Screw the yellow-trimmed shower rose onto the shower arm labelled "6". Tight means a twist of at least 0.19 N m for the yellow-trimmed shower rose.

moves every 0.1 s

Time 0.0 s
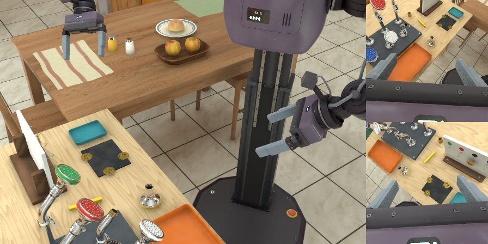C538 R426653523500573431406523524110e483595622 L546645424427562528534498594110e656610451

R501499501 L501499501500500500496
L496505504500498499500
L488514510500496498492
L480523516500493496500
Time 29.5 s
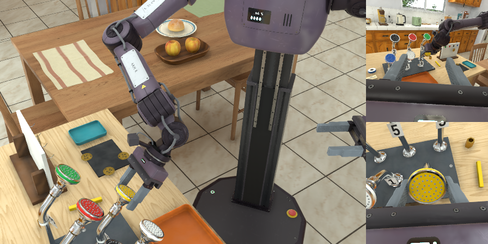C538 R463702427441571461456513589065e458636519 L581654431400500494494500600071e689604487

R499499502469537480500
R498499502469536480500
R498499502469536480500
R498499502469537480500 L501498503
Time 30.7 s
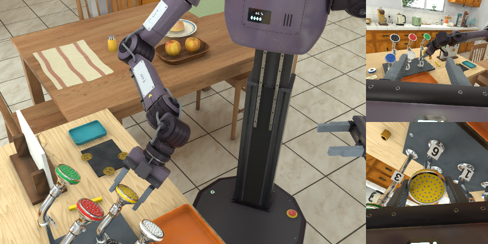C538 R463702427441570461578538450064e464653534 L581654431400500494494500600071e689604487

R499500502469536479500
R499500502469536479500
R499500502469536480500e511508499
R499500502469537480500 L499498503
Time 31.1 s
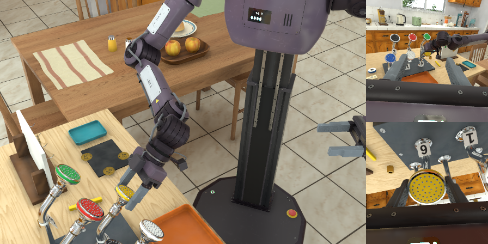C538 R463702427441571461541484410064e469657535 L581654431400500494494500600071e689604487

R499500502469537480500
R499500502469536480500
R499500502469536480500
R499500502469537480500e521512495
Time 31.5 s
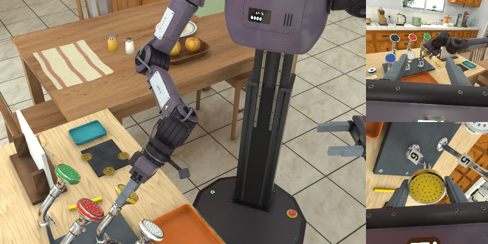C538 R463702427441571461478439424064e476662534 L581654431400500494494500600071e689604487

R499500502469537480500
R499500502469536480500
R500500502469536480500
R500500501469537480500e533510493
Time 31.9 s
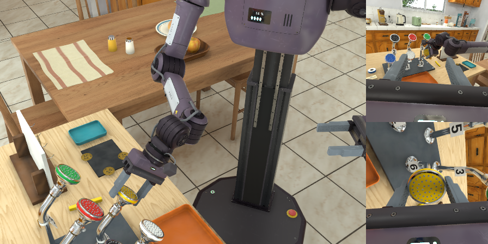C538 R463702427441571460429432483064e489668533 L581654431400500494494500600071e689604487

R499500501469537480500
R499500501472534481500
R499500502483521489500
R499500502494507496500
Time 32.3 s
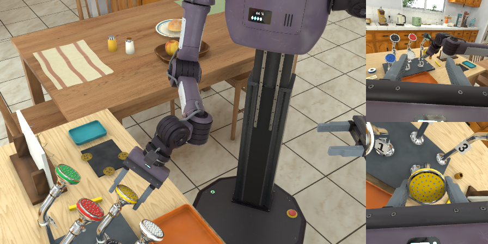C538 R463702427441571461419452534064e501671531 L581654431400500494494500600071e689604487

hold
hold
R499499501500499501513
hold
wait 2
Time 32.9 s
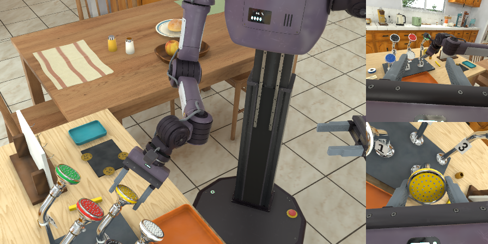C538 R462702427441571461419452535068e502671531 L581654431400500494494500600071e689604487

hold
R500499500
R501499500503497502500
R501499500514483509500e482496499
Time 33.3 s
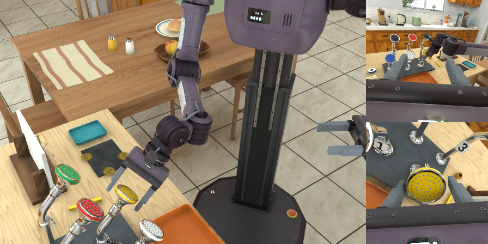C538 R462703428441571461419451533077e501671531 L581654432400500494494500600071e689604487

R500498500526469517500
R499498501531463520500e464490503
R499499501532462520500
R499500501532461520500
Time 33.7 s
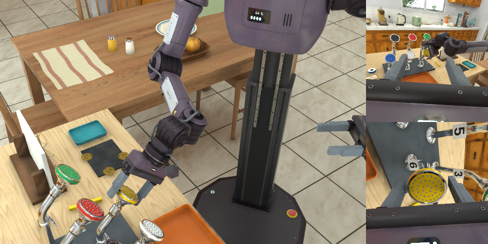C538 R462702427441571461438429466077e486667532 L581654431400500494494500600071e689604487

R500499501532461520500
R500499501531462521500
R500499501531462521500
R500500501532462520500
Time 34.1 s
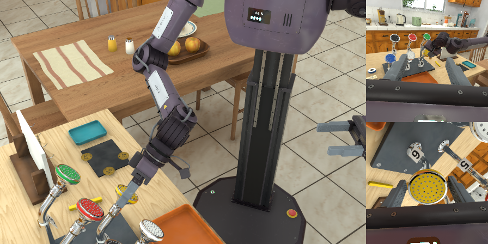C538 R462702427441570461505455411077e475661534 L581654431400500494494500600071e689604487

R500499501532462520500
R500499502532462520500
R500499501532462520500
R500499501531462520500
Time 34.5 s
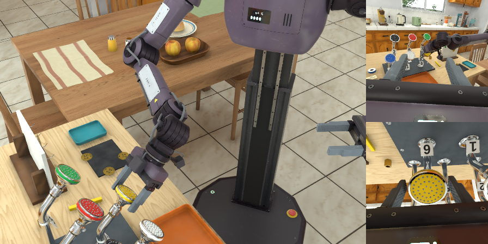C538 R462702427441571461557503418077e468657535 L581654431400500494494500600071e689604487

R500499501531462520500
R500499501532462520500
R500500501532462521500
R499500501532462521500
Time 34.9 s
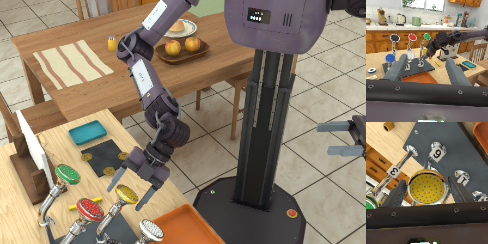C538 R463702427441570460580559485077e464653534 L581654431400500494494500600071e689604487

R499500502532462520500e493489490
R500499502532462520500
R499499501532462521500
R500500501532462521500
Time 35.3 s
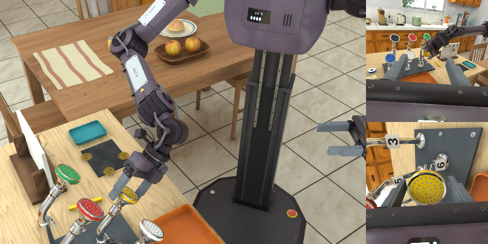C538 R462702427441570460544569557077e460647530 L581654431400500494494500600071e689604487

R500500501532462520500
R500499501532463520500
R500499501532462521500
R500499501532462521500
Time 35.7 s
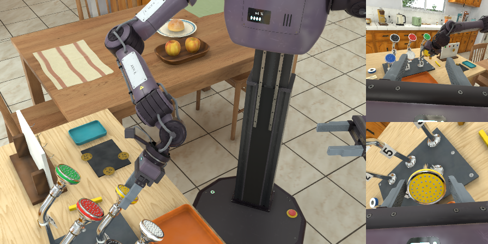C538 R462702427441570460480535592077e458641523 L581654431400500494494500600071e689604487

R499500502532463520500
R500499501532462520500
R500499501531462521500
R500499502531462521500
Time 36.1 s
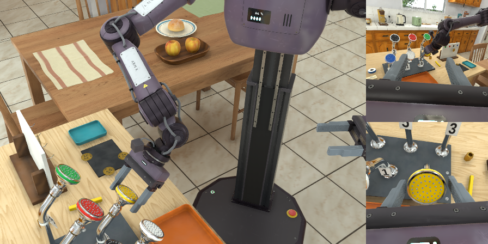C538 R462702427441570460433485573077e457632516 L581654431400500494494500600071e689604487

R500500502532462521495
R500499501532462521500
R500499501530465519500
R499499501519479511500
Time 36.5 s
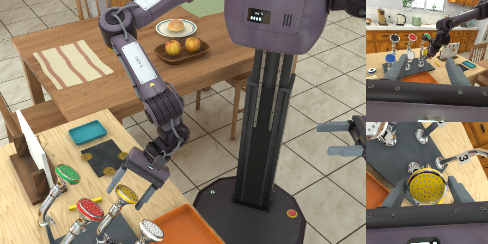C538 R462702427441570460421440510077e457622510 L581654431400500494494500600071e689604487

R499499502506493504500
hold
R500500501500500499494
R500500501
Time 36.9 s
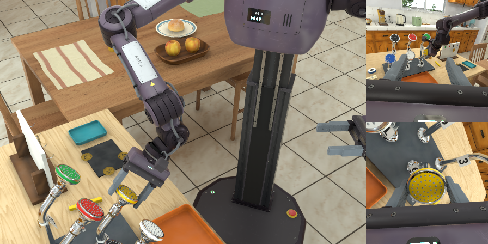C538 R462702427441571461423437501066e457621509 L581654431400500494494500600071e689604487

R500499501499500500494
hold
hold
R500499501500501500500
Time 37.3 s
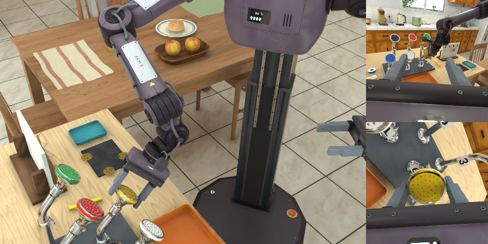C538 R462702427441571460423437502065e457621509 L581654431400500494494500600071e689604487

R500499501500501500494
hold
hold
R500499501486516492500
R500499501473531483500
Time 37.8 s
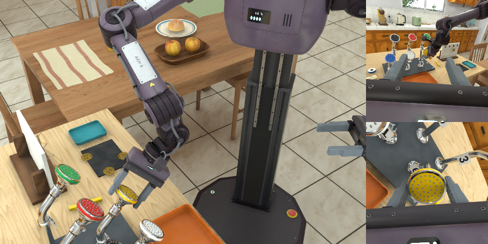C538 R462702427441571461420442514064e457623510 L581654431400500494494500600071e689604487

R500499501469537480500
R500499501469537480500
R499499501469537480500
R499499501469537480500
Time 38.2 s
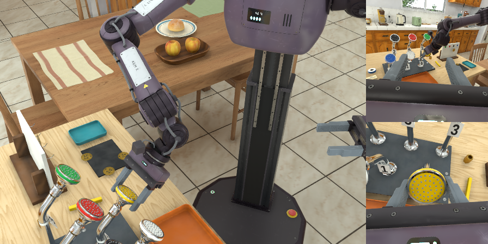C538 R463703427441571461435488575064e457632516 L581654431400500494494500600071e689604487

R499499502469537480500
R499499502469537480500
R499499502469537480500
R499499502469537479500
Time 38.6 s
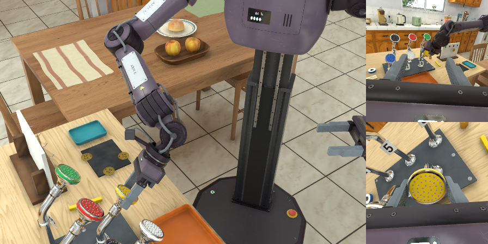C538 R463703427441570460481536592064e458641523 L581654431400500494494500600071e689604487

R499499503469537479500
R499499503469537480500
R499499503470537480500
R499500503470537479500
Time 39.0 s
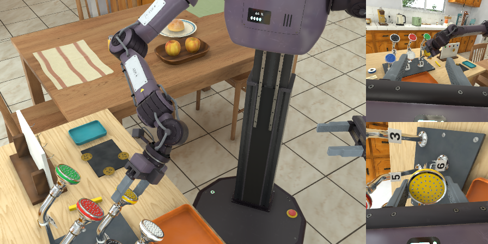C538 R462702427441570460550570550064e460647529 L581654431400500494494500600071e689604487

R499500503469537479500
R500500503469537480500
R500500502470537480500
R500500502469537479500
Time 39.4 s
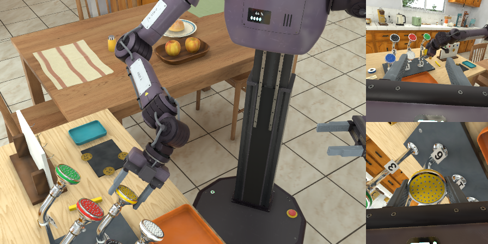C538 R462702427441571461580556480064e463652533 L581654431400500494494500600071e689604487

R499500502469537479500
R499500502469536480500
R499500502469536480500
R499500502469537479500
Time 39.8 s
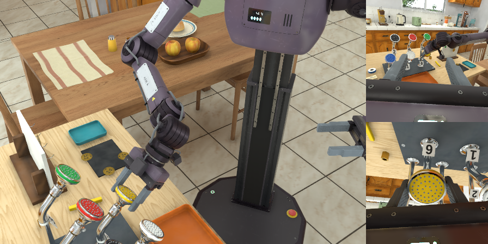C538 R462702427441571461561508422064e467656535 L581654431400500494494500600071e689604487

R499500502469537479500
R499500502469537480500
R499500502469537480500e515509497
R499500502469537480500
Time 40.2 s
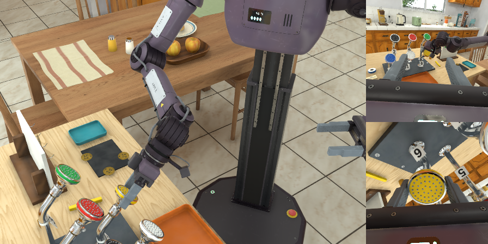C538 R462703427441571461505455411064e474661534 L581654431400500494494500600071e689604487

R499500502469537480500
R499500502469537480500
R499500502469537480500
R499500502469537480500
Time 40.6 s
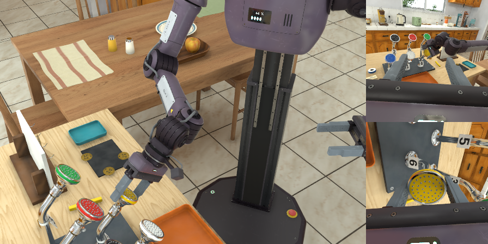C538 R462703427441571461451431447064e485666533 L581654431400500494494500600071e689604487

R499500502469537480500e533511495
R499500502469537480500
R499500502469537480500
R499500502471534482500e533505494
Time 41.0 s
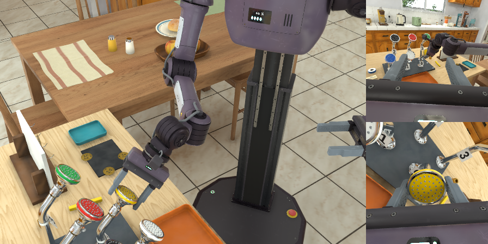C538 R462703427442571461419448526064e500670531 L581654431400500494494500600071e689604487

R499500502482521489500
R499500502494508496500
hold
hold
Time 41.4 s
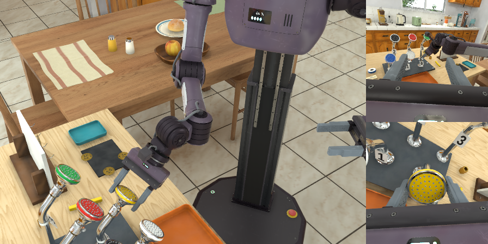C538 R462703427442571461421462549064e505671530 L581654431400500494494500600071e689604487

R499500502500499501513
hold
hold
hold
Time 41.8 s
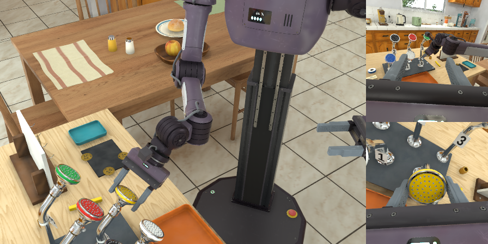C538 R462703427441571461422462549071e505671531 L581654431400500494494500600071e689604487

R500498501
hold
R501498499502497502500 L501499501
R501499499513484509500
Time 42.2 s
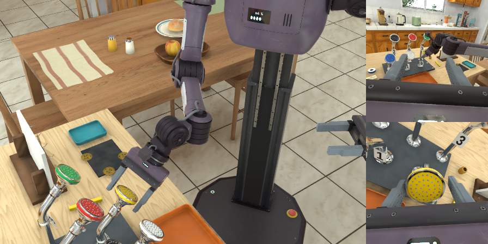C538 R462703427441571461421461547077e505671531 L581654431400500494494500600071e689604487

R500499501525470516500e471495502
R498499502531464520500
R498499501531462521500
R500500501531462520500e466489503
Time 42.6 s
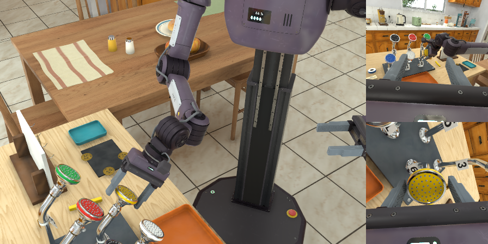C538 R462703427441570460429431483077e491668532 L581654431400500494494500600071e689604487

R501499501531463520500
R500499501531463520500
R500499501531463520500
R500499501531463520500
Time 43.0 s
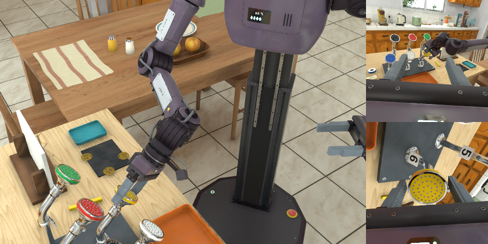C538 R462703427441570461479440423077e477663533 L581654431400500494494500600071e689604487

R500499501531463520500
R499500501531463519500
R500500501531463519500
R500499501531463520500
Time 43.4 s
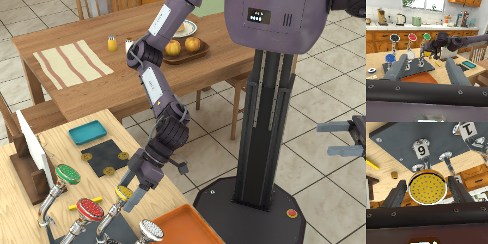C538 R462703427441571461535479409077e470658535 L581654431400500494494500600071e689604487

R500499501531463520500
R500499502531463520500
R500499502531463520500
R499500501531463520500
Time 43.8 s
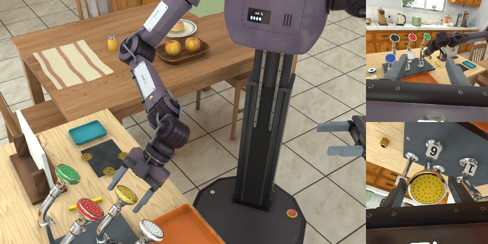C538 R462703427441570461577535446077e465654534 L581654431400500494494500600071e689604487

R499499501531463519500
R499500501531463519500
R500499501531463520500e493488488
R500500501531464520500
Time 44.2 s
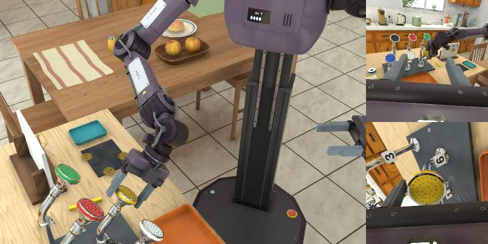C538 R462703427441571460567570526077e461649531 L581654431400500494494500600071e689604487

R500499501531463520500
R500500501531463520500
R499499502531464520500
R500499502531463520500
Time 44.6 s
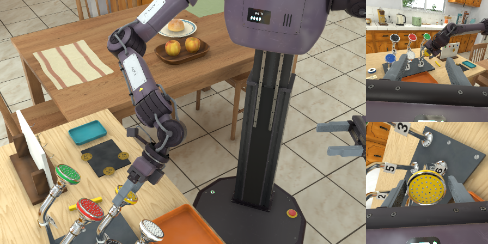C538 R462703427441571461513557581077e459643526 L581654431400500494494500600071e689604487

R500500501531463520500
R499500501531463520500
R501499501531463520500
R500499501531464520500
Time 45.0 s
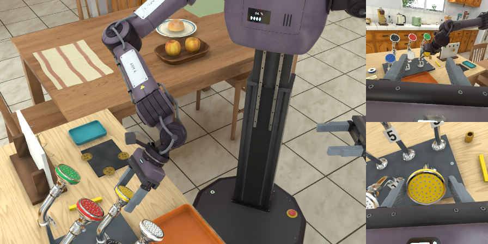C538 R462703427441571460451508587077e457635519 L581654431400500494494500600071e689604487

R500499501531464520500
R500499501531463520500
R499499502531463520495
R499499502531463520500
